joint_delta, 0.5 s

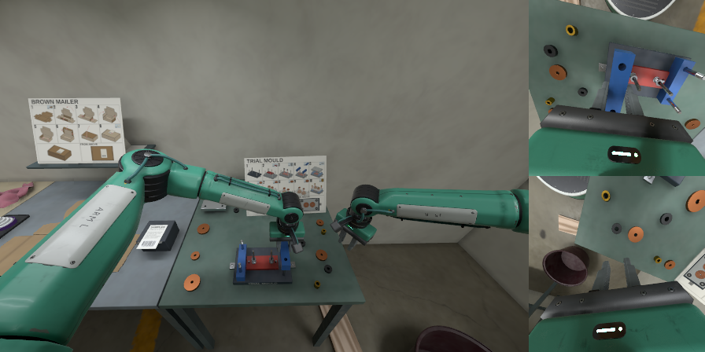R joints 100 57 -119 116 -95 69 -67, 502 -294 157, 0 -1 -100, 81 58 0, 26. L joints 92 5 -112 94 91 -68 89, 502 -78 129, -1 1 -100, 0 100 1, 30. Torso joints 710. Base. Camera 144 -3 716, 81 -1 -59, -1 -100 0

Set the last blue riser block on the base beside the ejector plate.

L490498495495491505501490 B500500500
